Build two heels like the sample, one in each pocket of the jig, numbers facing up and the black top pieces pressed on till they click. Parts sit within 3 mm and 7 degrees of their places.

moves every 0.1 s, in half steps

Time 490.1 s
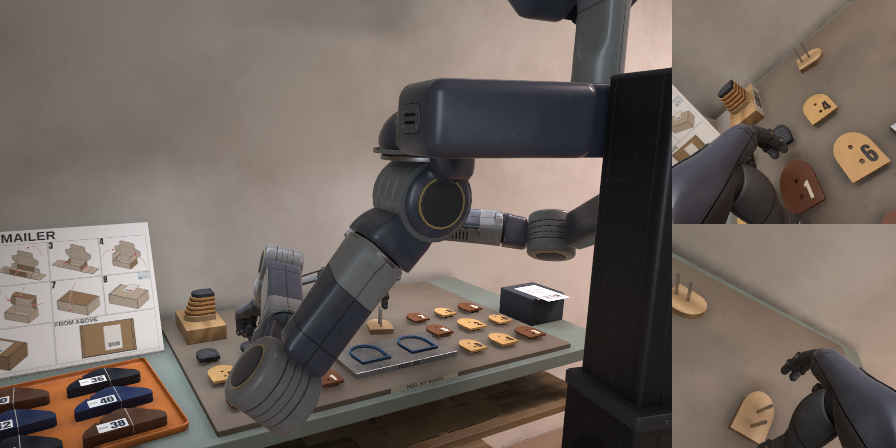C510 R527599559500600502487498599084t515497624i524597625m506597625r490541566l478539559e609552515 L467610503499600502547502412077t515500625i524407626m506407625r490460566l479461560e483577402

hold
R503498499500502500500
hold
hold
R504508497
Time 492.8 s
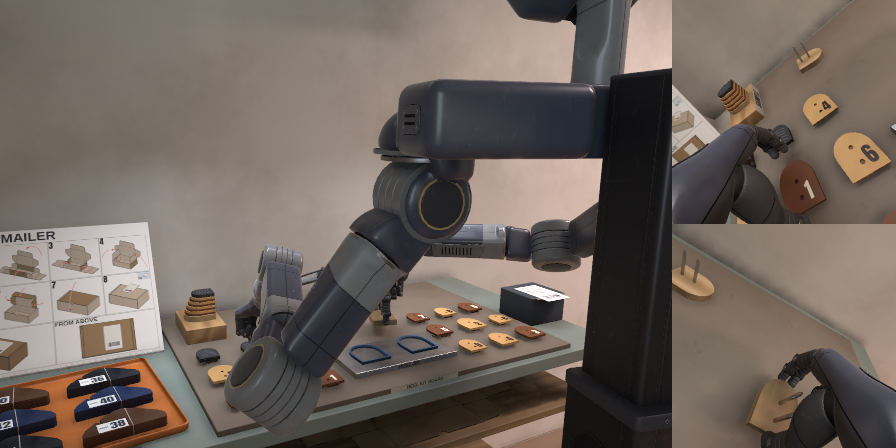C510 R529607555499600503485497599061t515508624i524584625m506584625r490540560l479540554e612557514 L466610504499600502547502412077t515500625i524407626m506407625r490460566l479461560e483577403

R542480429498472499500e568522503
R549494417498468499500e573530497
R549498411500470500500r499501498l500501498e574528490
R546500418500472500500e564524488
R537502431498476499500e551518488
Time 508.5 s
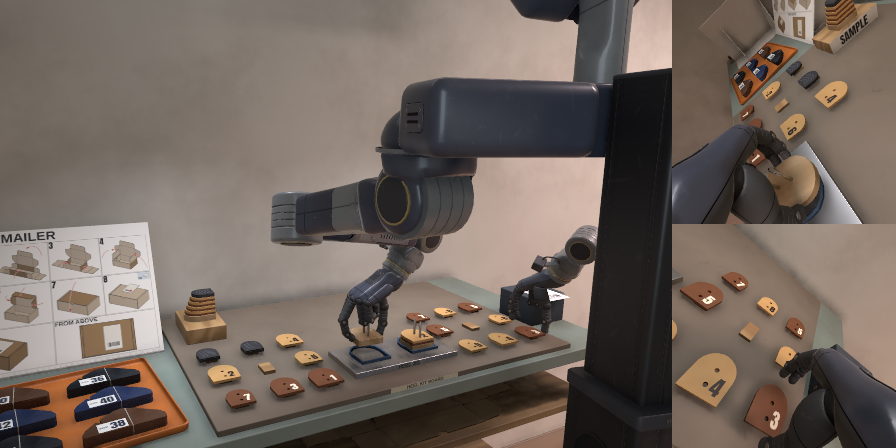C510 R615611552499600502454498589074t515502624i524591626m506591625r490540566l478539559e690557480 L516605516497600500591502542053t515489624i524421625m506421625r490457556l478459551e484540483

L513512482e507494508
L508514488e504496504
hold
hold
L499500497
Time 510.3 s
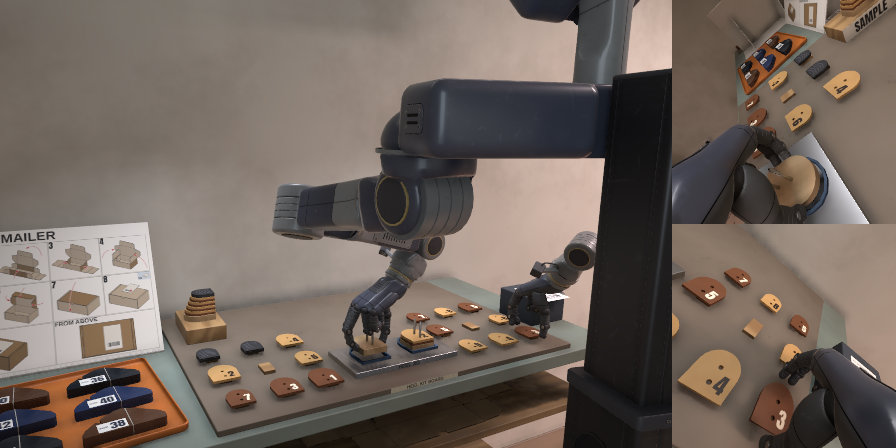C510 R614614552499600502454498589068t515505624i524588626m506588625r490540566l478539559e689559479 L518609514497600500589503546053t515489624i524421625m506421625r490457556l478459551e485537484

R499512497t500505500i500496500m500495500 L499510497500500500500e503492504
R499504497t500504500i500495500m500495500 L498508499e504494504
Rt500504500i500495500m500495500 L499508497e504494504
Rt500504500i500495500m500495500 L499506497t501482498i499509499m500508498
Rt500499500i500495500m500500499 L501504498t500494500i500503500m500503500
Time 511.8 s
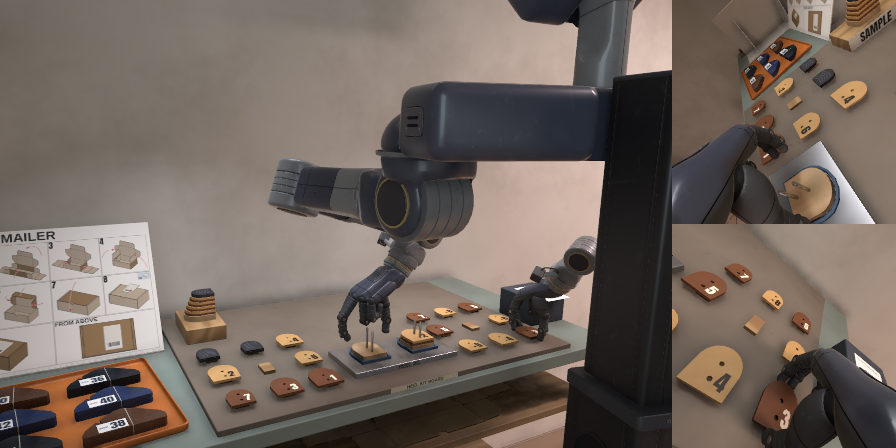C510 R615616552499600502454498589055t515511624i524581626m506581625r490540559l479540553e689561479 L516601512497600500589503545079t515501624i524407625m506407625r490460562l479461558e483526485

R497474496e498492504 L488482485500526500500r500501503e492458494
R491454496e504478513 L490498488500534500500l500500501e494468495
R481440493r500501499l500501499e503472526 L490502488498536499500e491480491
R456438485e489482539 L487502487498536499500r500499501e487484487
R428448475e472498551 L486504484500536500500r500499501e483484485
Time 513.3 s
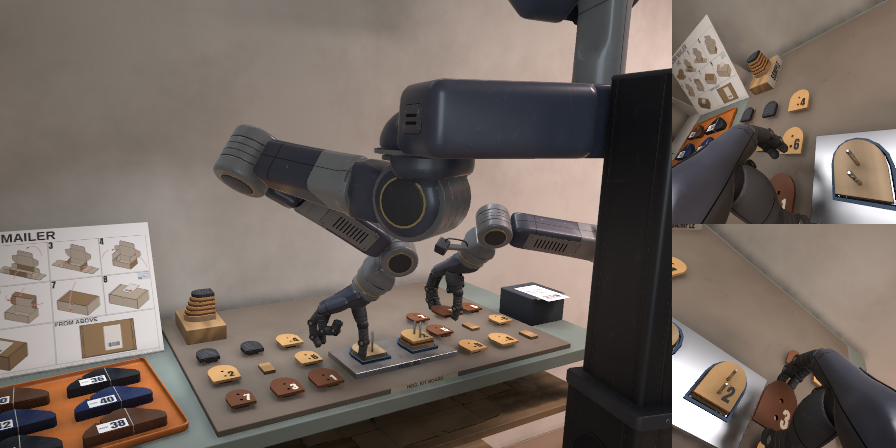C510 R559598534499600502455498589055t516511624i524581625m506581625r490542556l478542551e649560512 L503605499498600501586502448077t515500624i524407625m506407625r490460566l479461560e466513465

R451496482 L484512478500538500500e469500442
R472496488 L483510480500536500500e464508428
R489498495 L483510480501536498500e464510415
L484510478501536498500e468510408
L486512479502534501500e474512413
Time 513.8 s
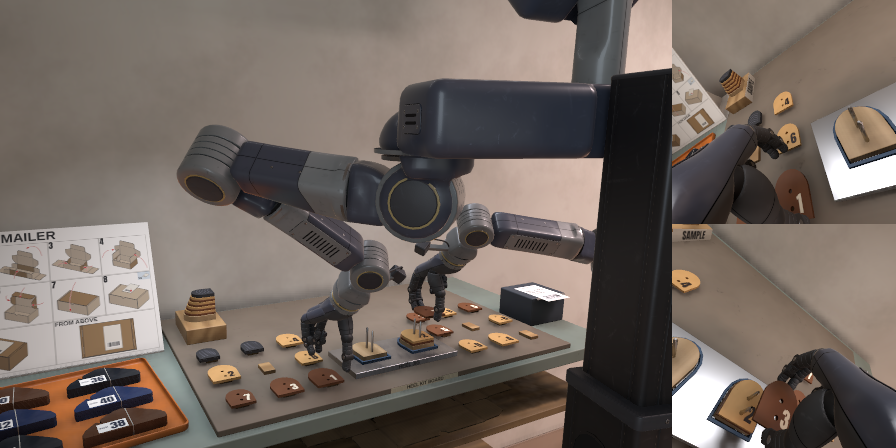C510 R551597531499600502455498589055t516511624i524581625m506581625r490542556l478542551e641560514 L498609493499600501562502422077t515500624i524407625m506407625r490460566l479461560e456515444

L487510482502532501500e484502425
L491506487500524500500e491500442
L493504492500514500500e495500462
L497500496500506500500e498502481
Rt500523497i499489499 L501498498500502500500e500500496
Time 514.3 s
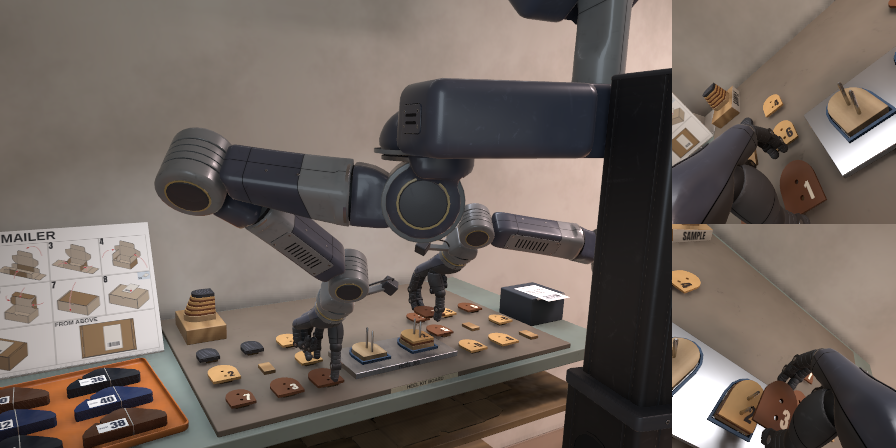C510 R551597531499600502455497589055t516511624i524581625m506581625r490542556l478542551e641560514 L495611491499600502546502411077t515500624i524407625m506407625r490460566l479461560e454515431

hold
hold
hold
hold
hold
R505498498 L504498497
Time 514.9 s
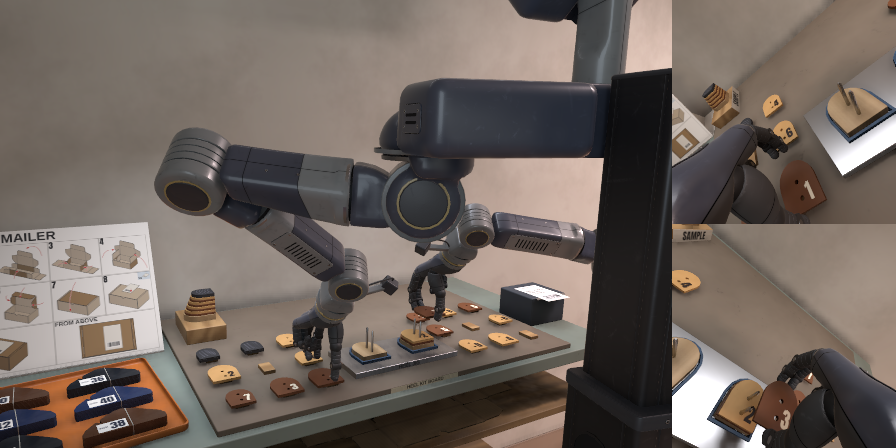C510 R551597531499600502455497589055t515511624i524580625m506581625r490542556l478542551e641560514 L495611491499600502546502411077t515500624i524407625m506407625r490460566l479461560e454515430

hold
R503500499
hold
hold
R490500493499502497500 L503510499
R478500487 L503522499t500496500i500504500m500504500e496532494
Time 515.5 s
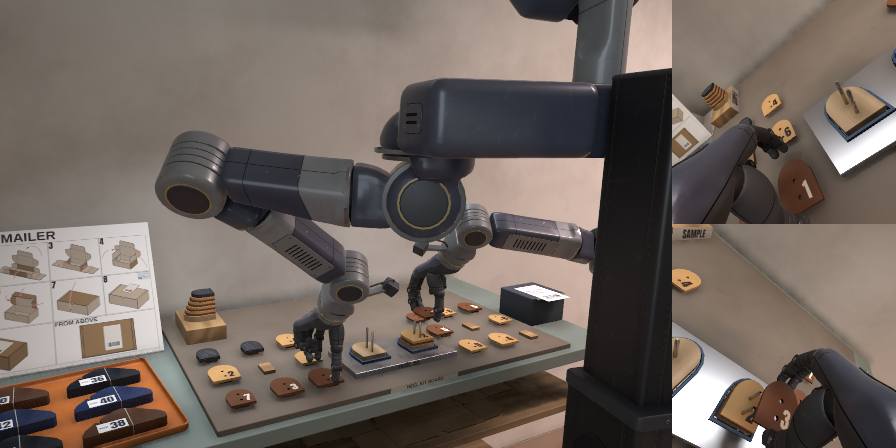C510 R549598530500600502456498590055t515511624i524580625m506581625r490542556l478542551e640560514 L496612491499600502546502411077t515499624i524407625m506407625r490460566l479461560e454516430

R471502486 L501526498t500495500i500505500m500505500e495540484
R473502487 L499522497i500505500m500505500e499538484
R483502489t502524497 L501512498t500496500i500505500m500505500
R494504495 Lt500496500i500505500m500505500
R501504498 Lt500496500i500505500m500505500
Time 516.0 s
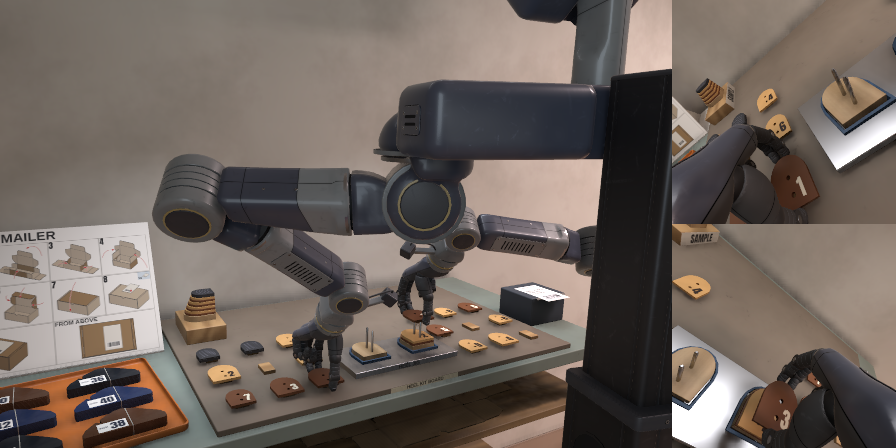C510 R544599528500600502456498590055t515511624i524580625m506581625r490542556l478542551e634560515 L495616491499600502546502411063t515493624i524415625m506415625r490460566l479461560e454524428

R501506498 Lt500496500i500505500m500505500
R501508498 Lt499500500i499500500m501500500
R501510498 Lt500491500i499503500m500503499r500500499l500500499
R503516499 Lt501482499i499507500m500507499r500500497l500500497
R503522499 Lt502476498i499511499m500510498l501500497
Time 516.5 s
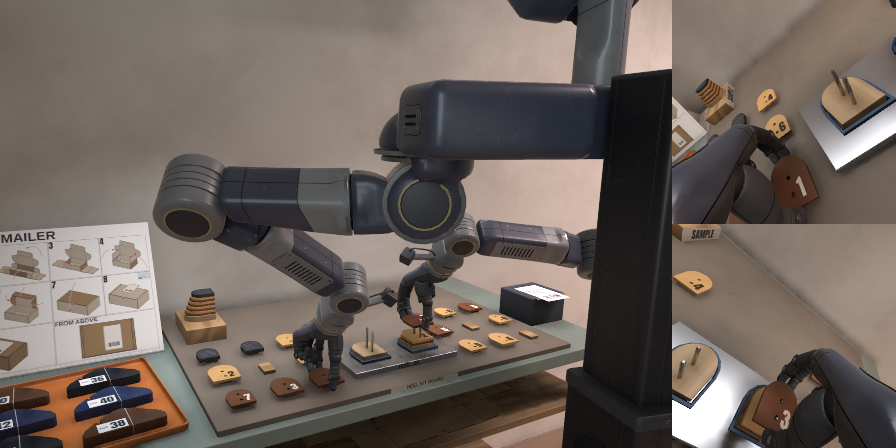C510 R544602528500600502456499590055t515511624i524580625m506581625r490542556l478542551e634562514 L495616491499600502546502411060t515491625i524416625m506417625r490460564l478461558e454524428

R504526497 Lt502478498m500510498r500500497
R504528497t502518498i499492499m500491498e503506495 Lt502478497i499513499m500512498r500500497l501499498
R503524499t500506500i500497500m500497500 Ll501500498
R503516499t500499500i500501500m500501500 Lr500500497l500500498
R503508499t500498500i500502500m500502500 Ll500500498
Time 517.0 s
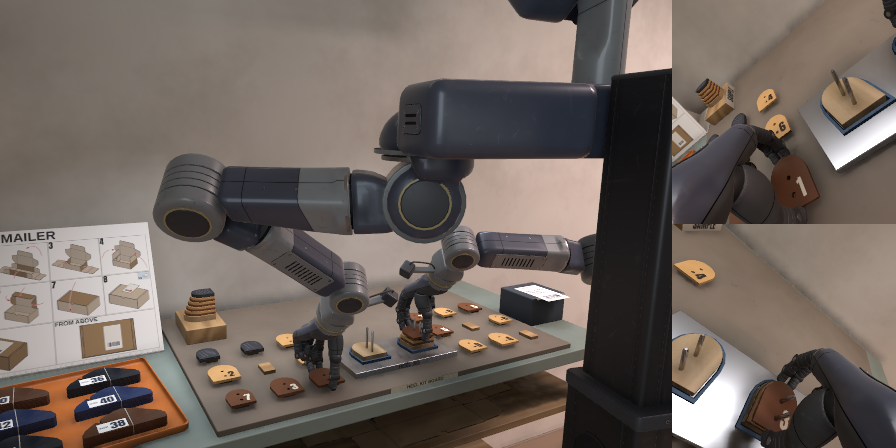C510 R544608528500600502456498590058t515509624i525582625m506582625r490542556l478542551e635564512 L495616491499600502546502411059t515491624i524417625m506418625r491460560l479460554e454524428

Rt500497500i500503500m500503500 Lt501477497r500499497l500500498
R501498498t500497500i500504500m500504500
R501492498t500494500i499509500m500509500r500500503l500499501 L503496499l500499498
R503478499t500496500i499507500m500507500r500499504l501498505 L503486499r499499499
R509464500t500498500i499503500m501503500r500498507l500499504 L503472499
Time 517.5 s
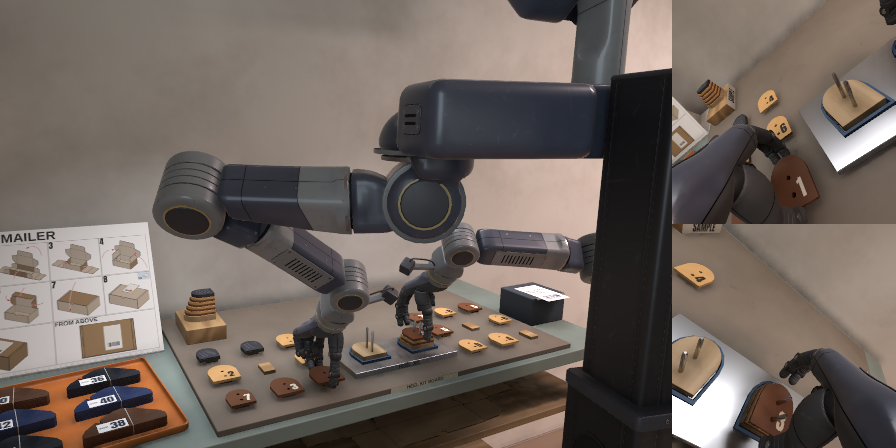C510 R544605528500600502456498590073t515503625i524591625m506591625r490542560l478540554e635563513 L496614491499600502546502411059t515491624i524417625m506418625r490459557l479459552e454523428

R531454505l500499502 L508448506
R555454510r500501503l500500502e546482506 L517430520r500499499l500499499e505444525
R579480517r500500502e576492491 L537434543e509454563
R594510523500498500500r500500502e597506473 L553448565e514478592
R600526524l501500502e604512458 L558466572e519500599
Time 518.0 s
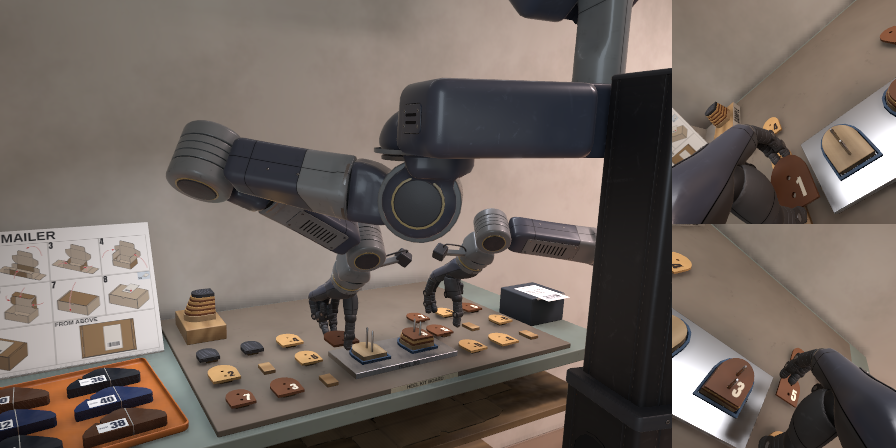C510 R563601533500600502455498589072t515503624i523590625m507590625r490541565l478540557e650561511 L504599502499600502546502411059t515491624i524417625m506418625r490458556l478458551e456513439

R600528524e601508450 L553482565e524510590
R599528521e598502444 L539490547e521510564
R596528519499498502500l500500501e591496439 L525494526e514506539
R592526517e580490439 L511496510
R583522517l500499501e565486446
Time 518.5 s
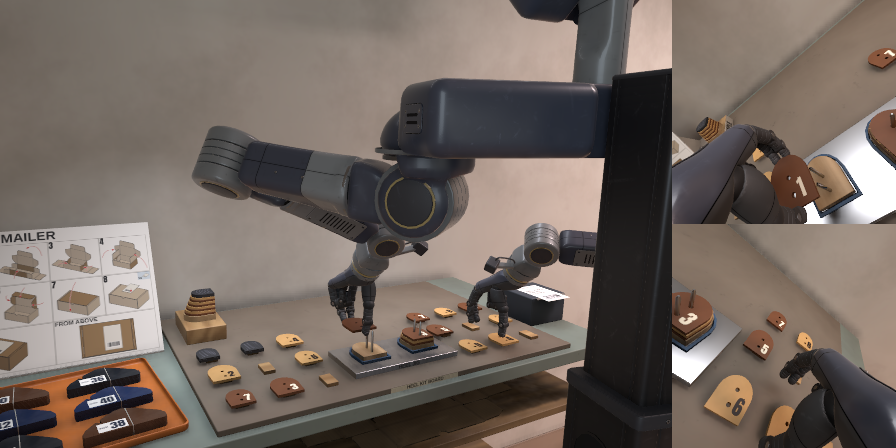C510 R589608539499600502454498589072t515503624i523590625m507590625r490541566l478540559e676562495 L511597511499600502546502411059t515491624i524417625m506418625r490458556l478458551e460514454

R561516513e544488462
R538510510e526490480
R518504505
hold
L501498498
hold
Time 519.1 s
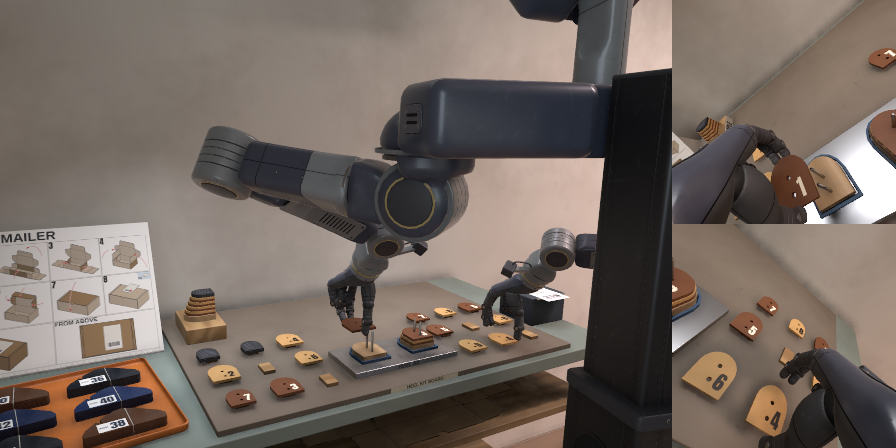C510 R596611541499600502454498589072t515503624i523590625m507590625r490541566l478539560e683559489 L511597511499600502546502411059t515491624i524417625m506418625r490458556l478458551e460514454

hold
R501500498
R501506498 L506500501
R501516498 L516500508501498498500
R501522498500498500500t500505500i500495500m500495500 L523500512
R501524498 L527502513
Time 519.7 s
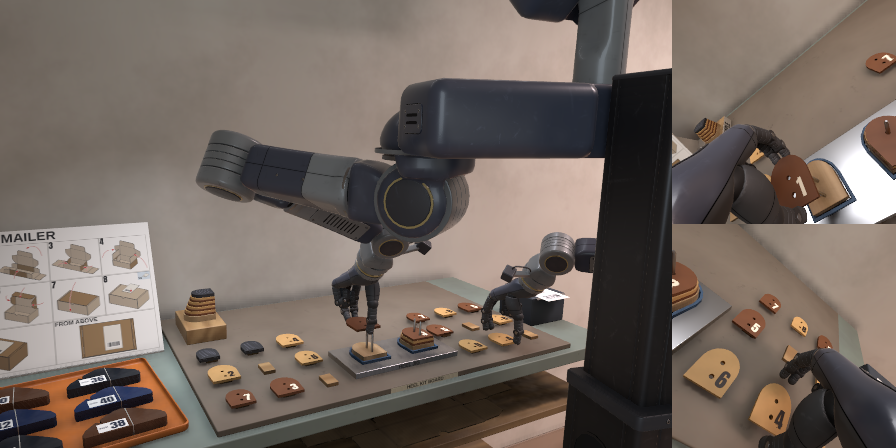C510 R596614541499600501454498589070t515504625i523589625m507589625r490541566l478539560e683561488 L514597513500600502547502412059t515491624i524417625m506418625r490458556l478458551e461516457

R501518498i500495500m500495500 L521502511
Rt500504500i500495500m500495500 L513504505
R499500497t500504500i500495500m500495500 L506504501
Rt500504500i500495500m500495500 L501506498
Rt500499500i500495500m500495500 L499508497
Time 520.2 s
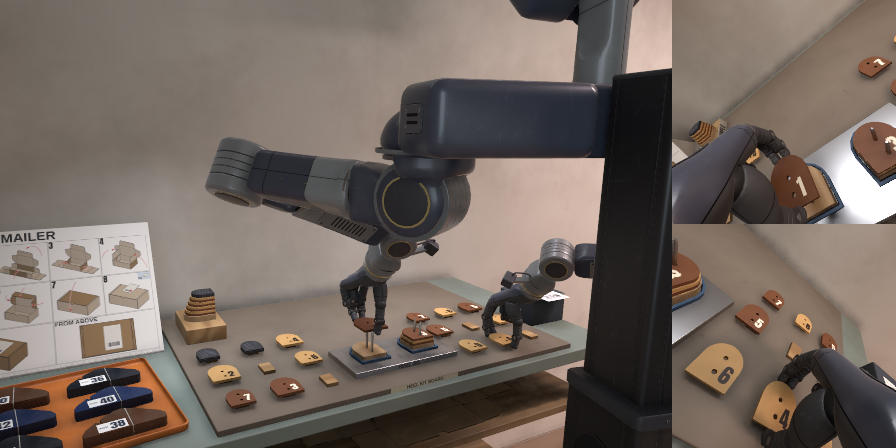C510 R596616540499600501453498588056t515510625i523581625m507581625r490541566l478539560e682562487 L517599515500600502547502412059t515491624i524417625m506418625r490458556l478458551e463518461

Rt500501500i501500500m500499500 L499508497
Rt500510499i500497499m500497499r500500499l501500499 L501514498e502506505
Rt501520498i499494499m500495498r500500497l501500497 L501524498e503510508
Rt501523497i499490499m499491498 L501532498
Rm499490498r500500497l501501497 L501536498
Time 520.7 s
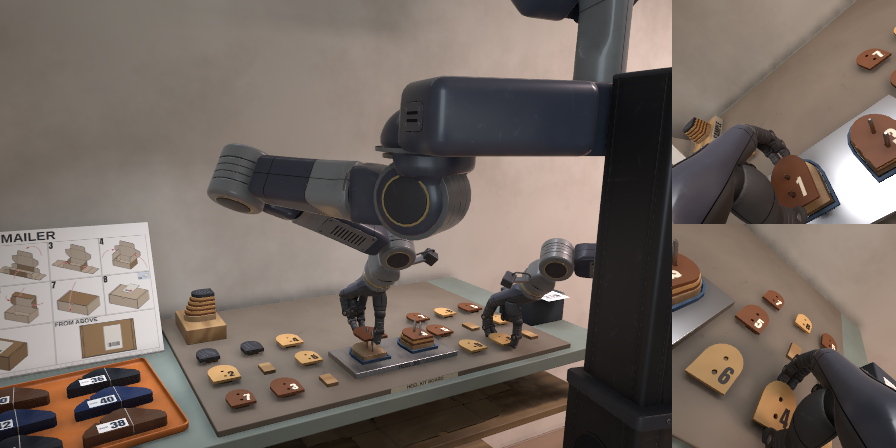C510 R596616541499600501453498588053t515512624i524581625m506580625r490541563l479539557e682562487 L517604515500600502547502412059t515491624i524417625m506418625r490458556l478458551e464522462

Rt502522497i499487499m500488498r500500497l501501497 L501534498t501488500i500506500m500505500
L501526498t501500500i500501500m500501500
R501492498r500501497l500500498 L499518497t500502500i500499500m500499500
R501482498 Lt500502500i500497500m500497500
R496464498t501523496r500501497l500500498 Lt500503500i500496500m500496500
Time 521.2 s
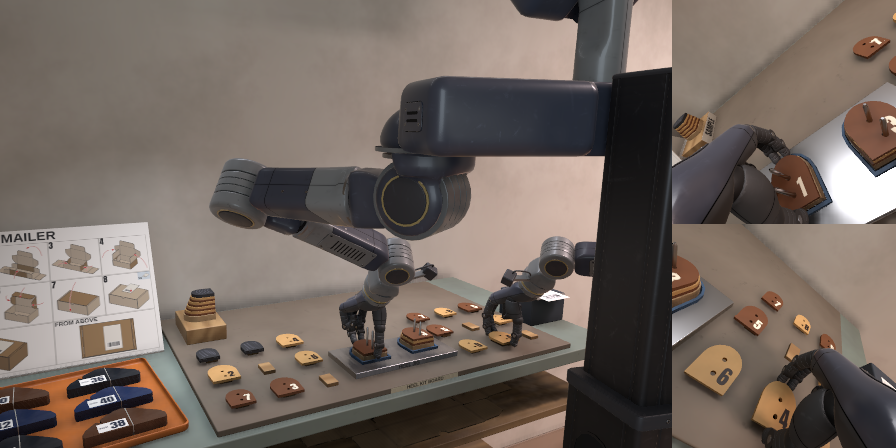C510 R596614541499600502454498589053t515512624i524580625m506579625r490541559l479540554e683561488 L517611515500600502547502412064t515494624i524415625m506416625r490458556l478458551e464527463

R487444495 L501496498t500506500i500492500m500491500r500501502l500501501
R467436490e480482544 L501484498t500505500m500493500r500503503l501502505
R438442485500502500500r500501498l500501499e455490562 L501470498i499496500r500501506l500501504e498474499
R416458480e429500570 L489452495r500501504l501502504e491458487
R403476478e413506566 L473436491r500500503l500501504e482442464
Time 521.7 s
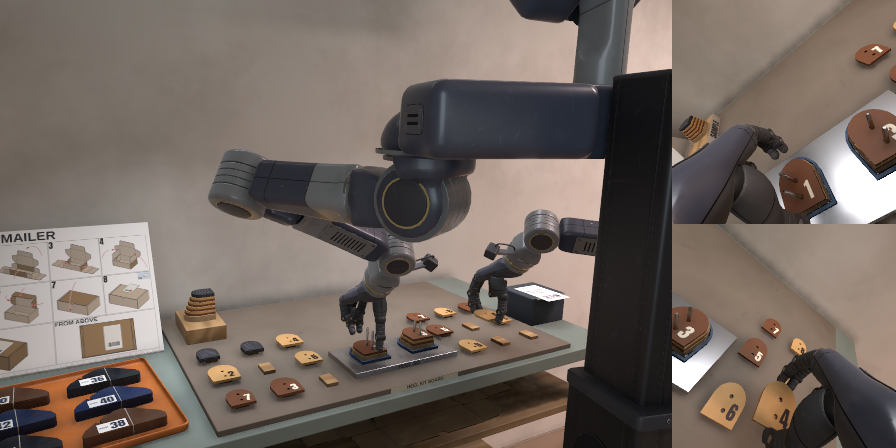C510 R583600538499600501454498589052t515512624i524580626m506579625r490542556l478541551e674558500 L517605514500600502547502412077t515500624i524407626m506408625r490460561l478460555e463522462

R400488476e403508559 L448446483t500499500i500501500r500500505l501501504e472442436
R399490474e400506552 L423478475r500499503e467456414
R405492475502502501500e402502543 L406504468r500500502e470470400
R416492480e410498531 L403516467r500500501e478476402
R436494486e431496521 L402520468e485478410
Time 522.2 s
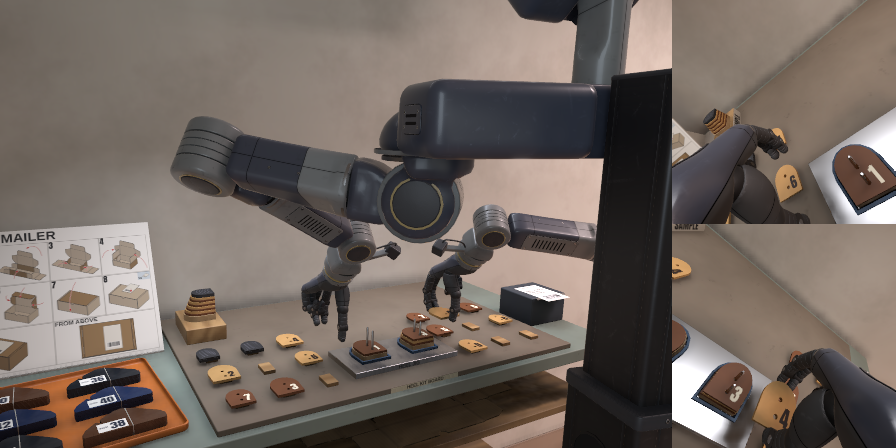C510 R557598532499600502455498589052t515512624i524580626m506579625r490542556l478541551e648559513 L496600508500600502547502412076t515499624i524408625m506408625r490460566l479461559e456510439

R459496488500500500500 L403520469e494480419
R479496492 L406520468e498480428
L406518468e503484437
L405518470e506486449
R503500499t503523496r500501500l500501500 L403520469499500502500e505486462
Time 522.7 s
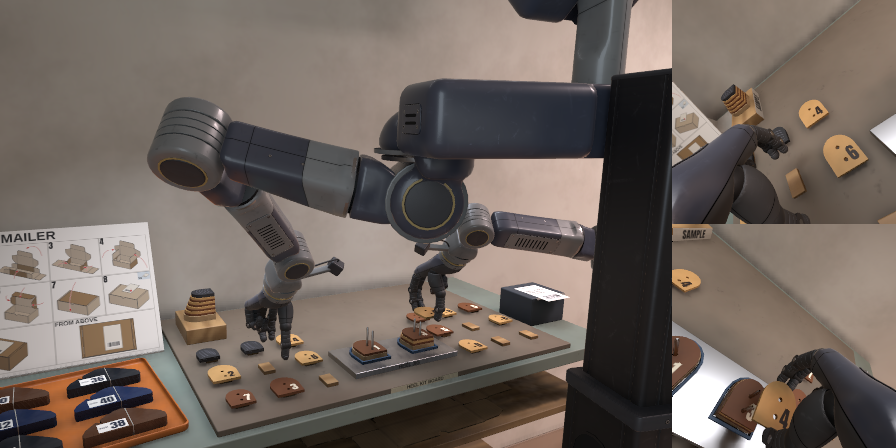C510 R551597531499600502455498589052t515512624i524580626m506579625r490542556l478541551e641559515 L469606500500600502547502412076t515499624i524408625m506408625r490460566l479461559e456505420

L408520469e505488476
L414518470e505490482
L431512477502500501500e503494490
L454506484e501496498
L477502493e500498500
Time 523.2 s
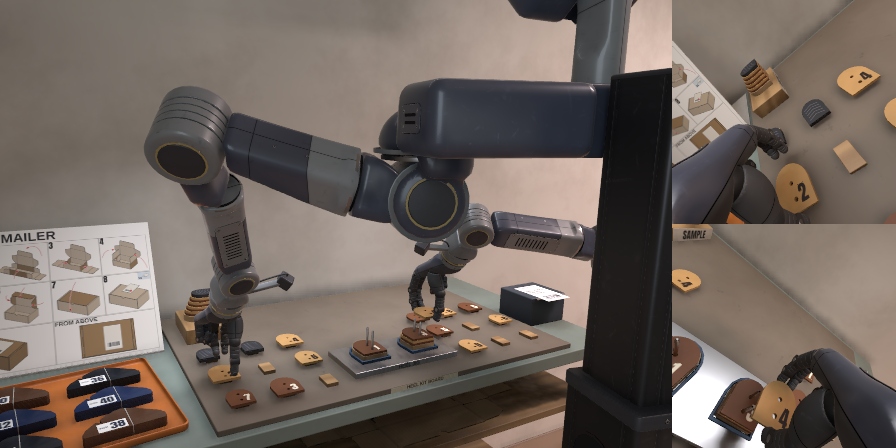C510 R551597531499600502455498589052t516512624i524580626m506579625r490543556l478542551e641558515 L448610493499600502546502411076t515499624i524408625m506408625r490460566l479461559e457503415

Rt501523496 L493500496
hold
L503498499
hold
R497498496 L501504498
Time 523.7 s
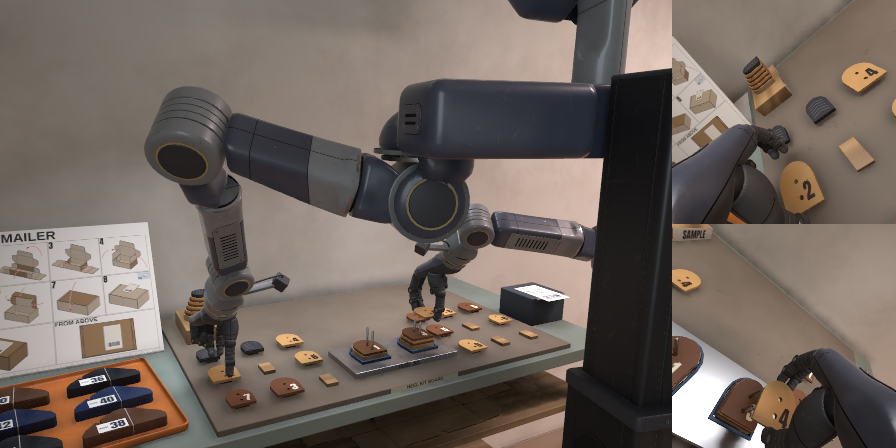C510 R551597531499600502455498589052t516512624i524580626m506579625r490543556l478542551e641559515 L447611493499600502547502412076t515499624i524408625m506408625r490460566l479461559e457503415

R487500491501500503500 L504514497
R479500489 L504522497t500495500i500505500m500505500
R477502488t500523497i498487498 L501524498
R481502488 L501518498t500495500i500504500m500505500
R490504493 L503508499t500496500i500505500m500505500
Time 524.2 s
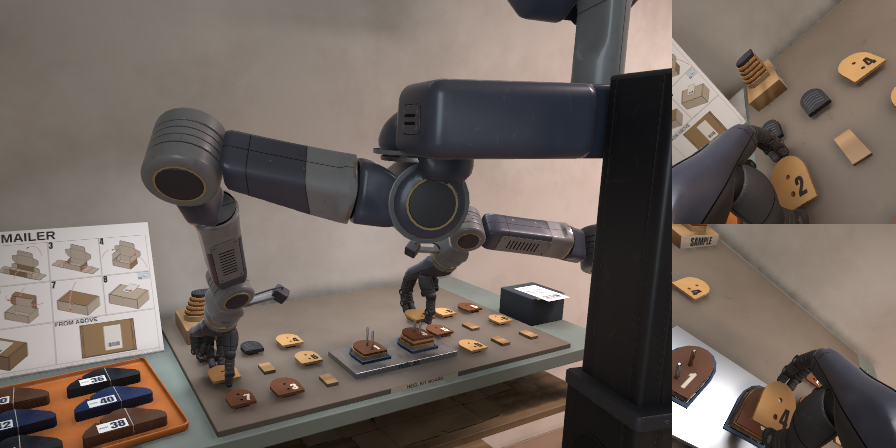C510 R545598528498600502455498589053t515511624i523580625m506579625r490543556l478542551e636559515 L447616493499600502547502412065t515494624i524413625m506413625r490460566l479461559e456509414

R497504496 Lt500496500m500505500
R503506499 Lt500496500i500505500m500505500
R503508499 Lt499500500i500505500m500505500
R503508499 Lt500497500i500501500m500502500
R503510499 Lt500487500i500504500m500504499r500500498l500499499
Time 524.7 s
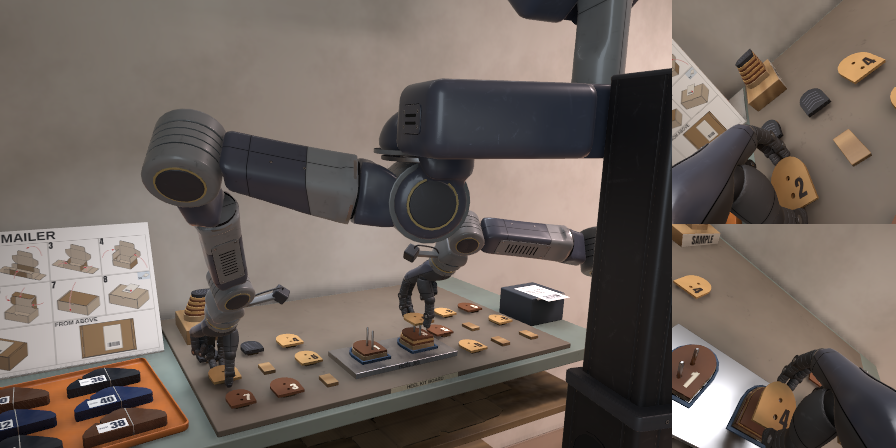C510 R545600528498600502455497589053t515511624i523579625m506579625r490543556l478542551e636560514 L447616493499600502547502412060t515493624i524417626m506418626r490460566l479461559e456510414

R503516499 Lt501478498i499507499m500507498r500500497l500500497
R503520499 Lt501477497i499510499m500510498l501500497
R504524497 Lt502477497i499512499m500512498r500500497l501500497
R504520497 Lr500500497
Lr500500497l500500498e499512488
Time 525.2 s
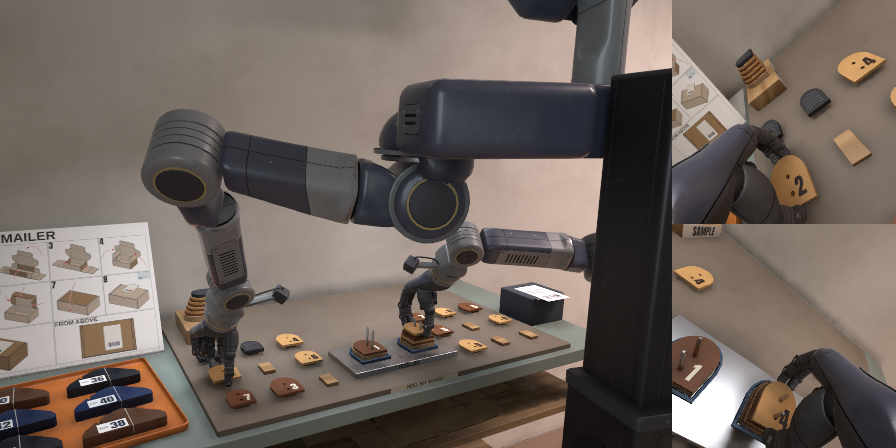C510 R545606528498600502455497589053t515511624i523579625m506579625r490543556l478542551e637563513 L447616493499600502546502411057t515489625i524417625m506418625r490460561l479461555e456510414

R501502498 Lr500500497l500500498e500526478
L501498498e501530476
Lr500499497l500499498e503534472
Rt501516498i499492499m500493498e500494504 L501494498e505530473
R503504499t500504500i500498500m500498500 L503486499e503506486
